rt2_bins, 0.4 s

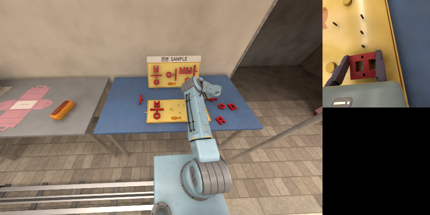R 607 -109 834, 2 78 -62, 100 -2 0, 59. Camera 15 180 1516, 62 -3 -78, -6 -100 0

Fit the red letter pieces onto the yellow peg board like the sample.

0 128 128 129 127 128 128 0
